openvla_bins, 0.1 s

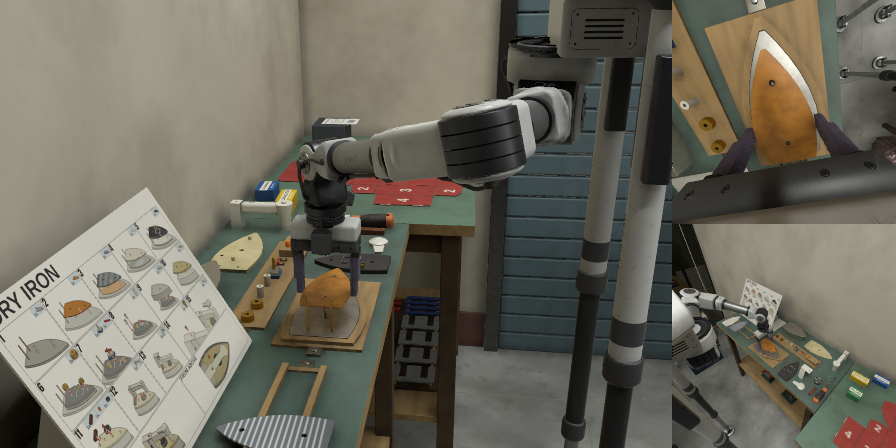R -15 106 1228, 2 93 36, 98 5 -18, 82. Base. Camera 1399, -3 -93 -36

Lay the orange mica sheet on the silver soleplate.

128 130 129 129 127 126 180 128 128 128
